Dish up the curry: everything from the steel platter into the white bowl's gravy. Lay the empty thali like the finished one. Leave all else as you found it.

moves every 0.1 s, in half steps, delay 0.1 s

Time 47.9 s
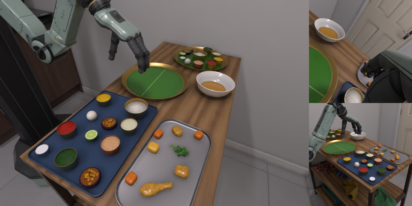C541 R480569383500600500591500459115t519487648i527625649m505626650r484626645e396574413

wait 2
Ri501500500m501500500r500488501
Ri502500500m502500500r500451492
Ri503500500m502500500r502430465
Rm502500500r503442438
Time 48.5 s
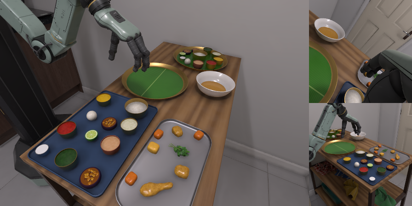C541 R480569383500600500591500459115t519487648i529625649m507626650r483589642e396574413

Rr503475446
Rr501496472
Rr500500492
Rr500500498
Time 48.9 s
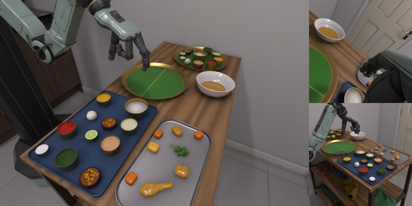C541 R480569383500600500591500459115t519487647i530625649m508626650r487549581e396574413

B503500498
B512500491
B524500482
B536499474
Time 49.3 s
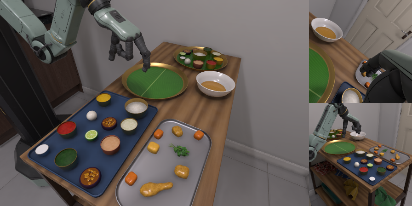C541 R481568379500600500591500458115t519487647i530625649m508626650r486549580e398574411

R505506493 B544499468
B550498464
B554498461
B555498462
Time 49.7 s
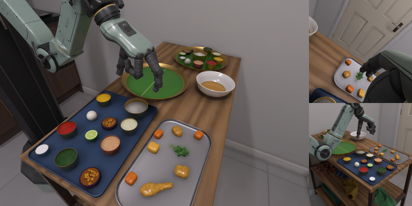C541 R492569352500600500586500449115t519487647i530625649m508626650r486549580e410574395

B553498464
B548498466
B540499472
B530499479
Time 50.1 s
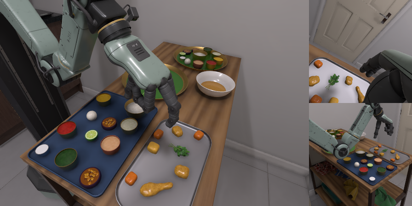C541 R500569322500600500580501439115t519487647i530625649m508626650r486549580e424574374

R497496504 B519500486
R499496506
hold
hold
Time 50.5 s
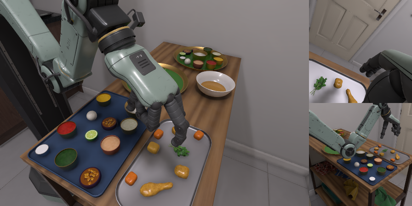C541 R502569313500600500578501437115t519487647i530625649m508626650r486549580e429574365

hold
hold
hold
R500500500
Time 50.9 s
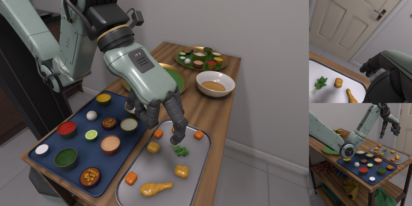C541 R502569314500600500578500437115t519487647i530625649m508626650r486549580e429574365

hold
hold
hold
R499514490500506500500t500502501i500496501m500498500
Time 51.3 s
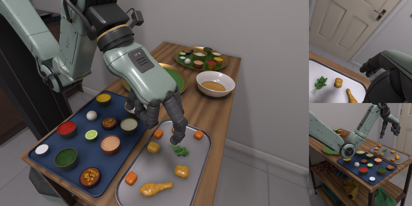C541 R502569314500600500578500437115t519487647i530625649m508626650r486549580e429574365

R496528482500512500500t500505501i500492501m500495500
R493538475500520500500t500508501i500490500m500492500
R492542471500526500500t500510501i500490500m500490500
R492546469500530500500t500509501i500491500m500489500
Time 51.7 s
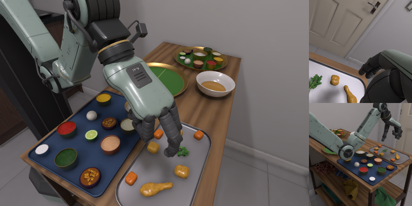C541 R501575309500600500570500428105t519493648i530615650m508619650r486549580e427576366

R492548469498532500500t500506500i500490500m500489500
R492546469498530500500t500504499i500490500m500490500
R492546471500530500500t500503498i500489500m500490500
R490546469500530500500t500507499i500489500m500490500
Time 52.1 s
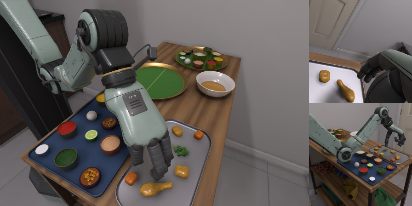C541 R499586302500600501551501414082t520502649i530602650m508605650r486549580e425578368

R492546469498526500500t500509500i500490500m500489500
R493538475498516500500t500510500i500496500m500494500
R496528480t500511500i500497500m500495500
R497516488t500511500m500496500
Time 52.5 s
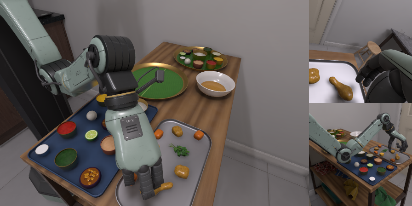C541 R498595296500600501536501407061t520513649i530591650m508594650r486549580e424579369

Rt500505499i500495499m500495499r500500499
Rt500499500i501500500m500499500r500499500
Rt500501500r500499500
R502500500t500505500i500499500m500498500r500500499
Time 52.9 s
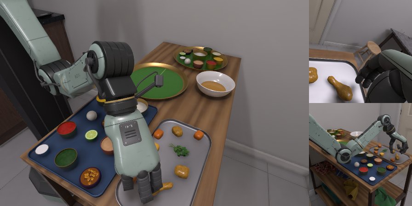C541 R497596295500600500537500407052t520519648i531589650m508590650r486548580e423580369

R509508495t500501500i500501500m501500500r500501500
R517516490t500501500i500501500
R521530487500500498500m500501500r500500501
R519540488
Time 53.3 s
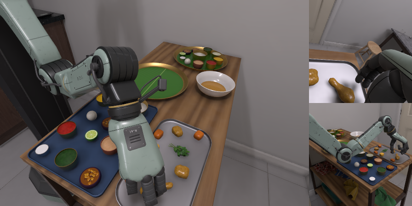C541 R500599294500600500537500407049t520522649i531590650m509590650r486549580e424579368

R511542493
R504536498
R500530502
R498522502
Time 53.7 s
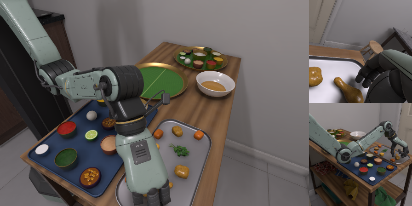C541 R502608292500600500537500407049t520522649i531590650m508590650r486548580e424579369

R498512500
hold
R500500500
hold
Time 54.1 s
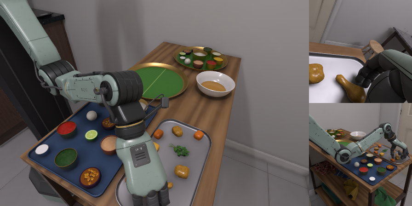C541 R502610292500600500537500407049t520522649i531590650m508590650r486548580e423580369

Rt500502500i500498500m500499500
Rt500505500i500495500m500495500
Ri500495500
Rt500504500i500495500m500495500
Rt500504500i500495500m500495500
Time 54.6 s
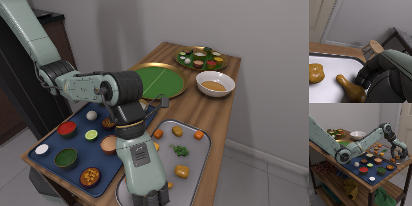C541 R502610292500600500537500407040t520526649i531585650m508585650r486548580e423580369

Ri500495500m500495500
Rt499504500i500495500m500495500
Rt499504500i500495500m500495500
Rt500504500i500495500m500495500
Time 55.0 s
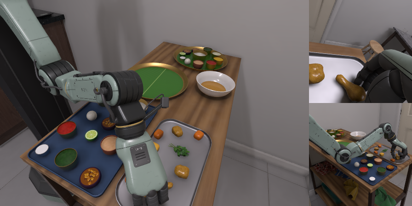C541 R502610292500600500537500407031t519530649i531580650m508579650r486548580e423580369

Rt500501500i500499500m500499500
Rt501506499i499498499m500499499r500500498
Rt501507498i499498499m500499499r500500496
R500498500t501509498i499496499m500496499
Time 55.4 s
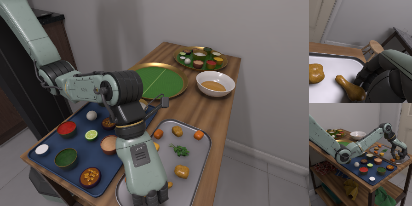C541 R502610292501600500537500407029t519530649i531578650m508578650r486548579e423580369

R502480502t501507499r500500496
R505458505i500495499r500500497
R513440521r500500497
R523432540500498500500r500501497
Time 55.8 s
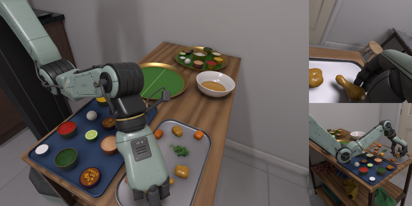C541 R503604293501600500537500407028t520531649i531578650m508577650r486548574e424579369

R536438562500492500500
R546456577500486502500t500508498r500501497
R553476586500482502500
R553488588500480500500
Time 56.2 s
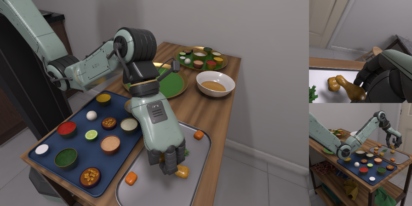C541 R511592308500600499544499410027t520531649i531578650m508577650r486550570e429577372

R553496588500480500500r500501499
R553500590500482500500
R553500590502482500500
R553500588502480500500
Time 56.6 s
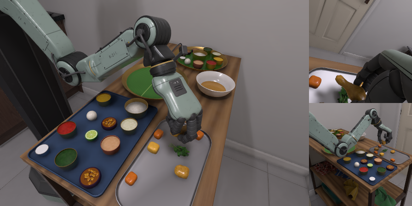C541 R523591328500600499556499417027t519531649i531578650m508577650r486551569e434577380

R553500588500480500500
R553500590500480500500
R553500590502480500500
R553500590502482500500
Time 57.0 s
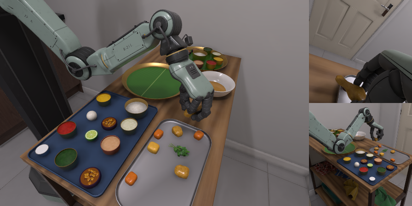C541 R535591348500600499568500427027t519531649i531578650m508577650r486551569e438576388

R553500590500482500500
R553500590500480498500
R553500588502480498500
R553500588502480500500
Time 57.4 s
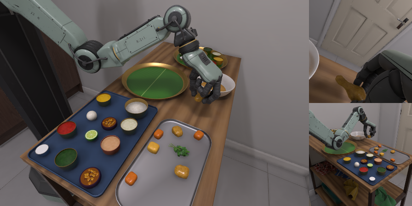C541 R547592368500600499578500438027t519531649i531578650m508577650r486551569e444573395

R553498588500482500500
R553500588500482498500
R551502587502486498500
R546504579502490500500
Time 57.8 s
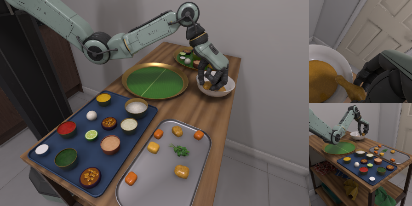C541 R559592388499600499586500449027t519531649i531578650m508577650r486551569e450567403

R535506558
R523506538500498498500
R510504517
hold
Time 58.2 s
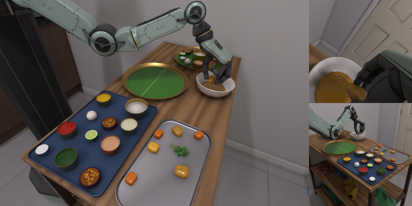C541 R566593400499600499588500452027t519531649i531578650m508577650r486551569e455561409

hold
hold
R500500500
R500508500
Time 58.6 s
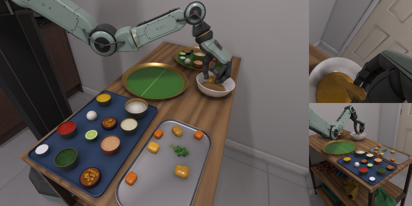C541 R566593400500600499588500452027t519531649i531578650m508577650r486551569e455561409

R500522498502500500500
R498534496
R498542498
R500540500
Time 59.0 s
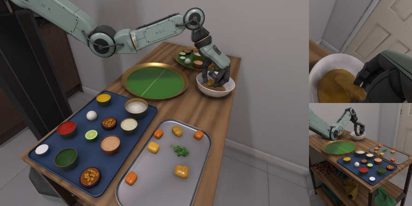C541 R566599399500600500588500452027t519531649i531578650m508577650r486551569e454563409

R500532500
R500520500t501507499
hold
hold
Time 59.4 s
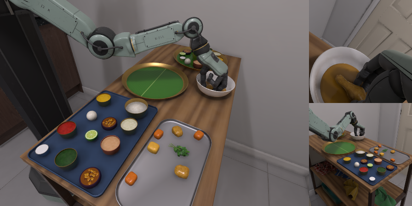C541 R566605399500600500588500452028t519531649i531578650m508577650r486551569e453564409

hold
hold
hold
Rt501503499i500498499m500499499
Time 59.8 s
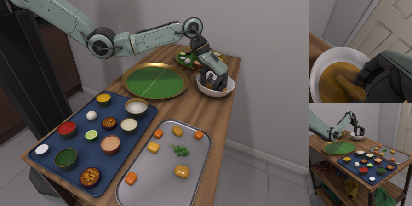C541 R566605399500600500588500452028t520531649i531578650m508577650r486551569e453564409

Rt500499500i500501500m500501500
hold
Ri500501500m500501500
Rt500499500i500501500m500501500
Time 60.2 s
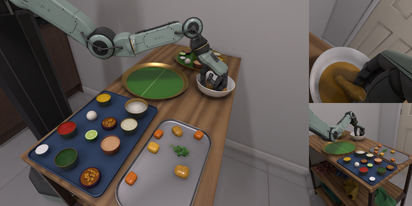C541 R566605399500600500588500452030t520529649i531579650m508578650r486551569e453564409

Rt500498500i500502500m500502500
Rt500495500i500506500m500506500r500500501
Rt500493500i500509500m500509500r500498505
Rt500495500r500499506
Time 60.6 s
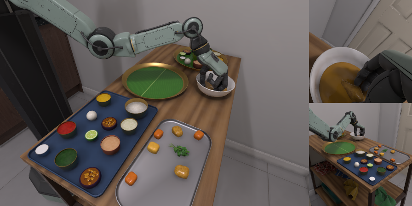C541 R566605399500600500588500452038t520526649i531583650m508583650r486551570e453564409

Rt500498500i499504500m500504500r500499507
Rr500499506
Rt500501500
hold
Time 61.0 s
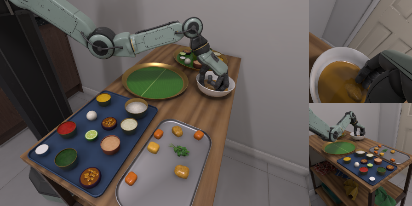C541 R566605399500600500588500452047t519523649i531589650m508588650r487548578e453564409

hold
R500488500
R500468500
R495450495
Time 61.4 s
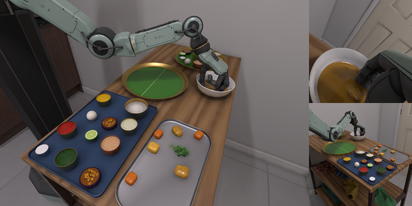C541 R566603399500600500588500452046t519524649i530589650m508589650r486548579e453564409

R488442485
R472450467500504500500
R453466443500506500500
R441482427500510502500
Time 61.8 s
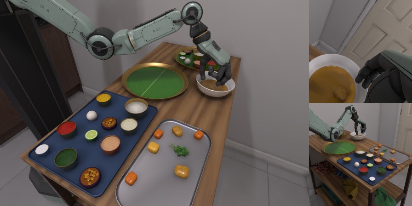C541 R561592394501600500587499451046t519524649i530589650m508589650r486548579e453564407

R436494419500516502500
R433500415500518502500
R431502416500518502500
R432502418500516502500
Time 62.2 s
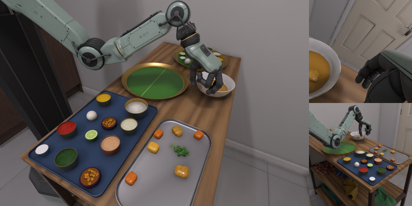C541 R547590377501600500581500441046t519524649i530589650m508589650r486548579e445572400

R432504418500516502500
R433504415500518500500
R433504415498518500500
R434508419498516502500
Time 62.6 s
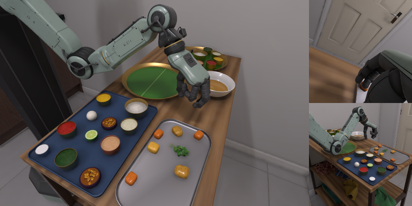C541 R532591358501600501573499431046t519524649i530589650m508589650r486548579e437578394

R437514425500514502500
R453520441500510502500
R471526463
R486522484
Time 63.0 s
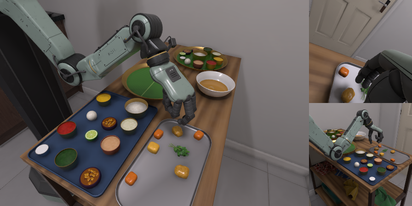C541 R520594344501600501566500425046t519524649i530589650m508589650r486548579e429583388

hold
R500502500
hold
hold
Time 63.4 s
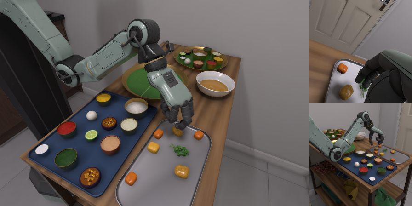C541 R519596342500600500566500425046t519524649i530589650m508589650r486548579e427584388

R506504497500502500500t500497500i500503500m500504500
R515512494500504500500t500496500
R523524493500508500500i500503500
R525536493498512500500
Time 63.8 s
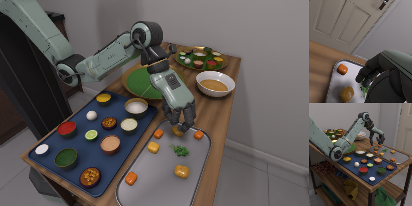C541 R521598342500600500565500424052t519521649i530592650m508592650r486548579e428583388

R517542494498508500500
R508538497
R500532500
R498526500
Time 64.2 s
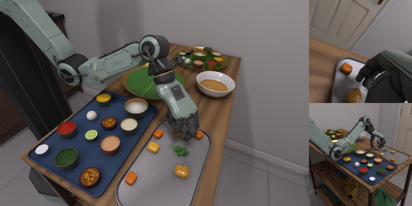C541 R525607340500600500561500421054t519520649i531593650m508592650r486548579e429583388

R498518500
hold
hold
hold
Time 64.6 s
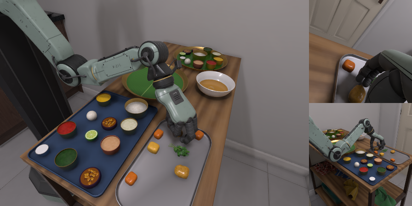C541 R524610340500600500561500421054t519520649i531593650m508592650r486548579e427584389

hold
Rt500504500i500498500m500498500
Rt500506500i500495500m500495500
Rt500506500i500495500m500495500
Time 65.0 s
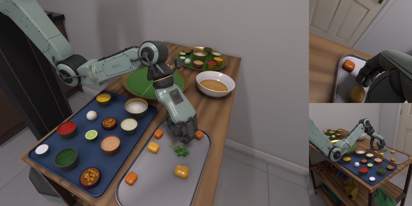C541 R524610340500600500561500421051t519522649i530592650m508591650r486548579e427584389

Rt500505500i500495500m500495500
Rt500504500i500495500m500495500
Rt500504500i500495500m500495500
Rt500505500i500495500m500495500
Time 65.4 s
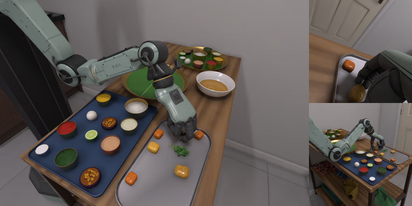C541 R524610340500600500561500421038t520528649i531585650m508585650r486548579e427584389

Rt500501500i500499500m500499500
Rt500505499i500498499m500498499r500500499
Rt501507498i500497499m500497499r500500497
R500496500r500500496
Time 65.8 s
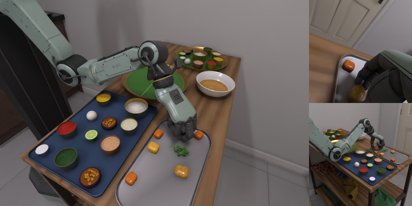C541 R524610340500600500561500421036t519528649i531584650m508583650r486548579e427584389

R502476502t500507499i499496500m499496499r500500496
R507454507r500500497
R519436524r500500497
R533430542i500496499r500501497
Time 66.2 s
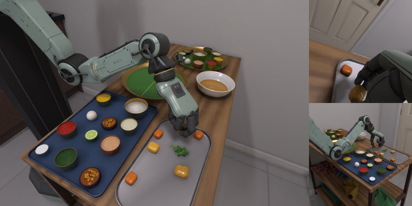C541 R525603342500600500561500421035t519529649i530583650m508582650r487548574e429583389

R550440562500496500500
R562460577500492500500r500501498
R566478583500492500500
R567490585500492500500r500501498
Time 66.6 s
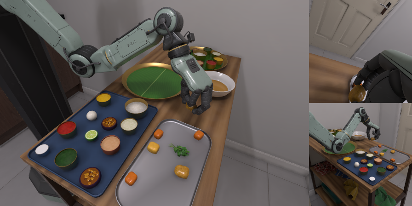C541 R537591356500600500564500423034t519529649i531583650m508582650r486549571e439576392

R567498587500492500500
R569500586502492500500
R569500586502492500500
R569498584500492498500
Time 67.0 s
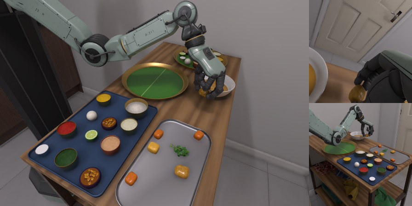C541 R552591375499600500568501427034t519529649i531583650m508582650r486550569e449568400

R567498585500492498500
R567500585502492498500
R564502581502494498500
R557502572500496498500
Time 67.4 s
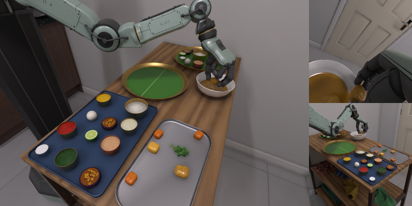C541 R567591394499600500572501431034t519529649i531583650m508582650r486550569e458557409

R545504555
R531506537
R514504518502498498500
hold
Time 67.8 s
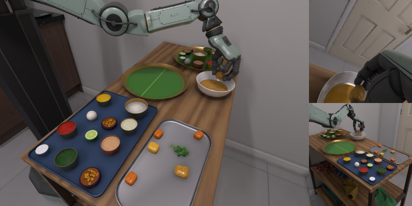C541 R576592406499600500573500432034t519529649i531583650m508582650r486550569e466544416

hold
R500500498
hold
R500508500
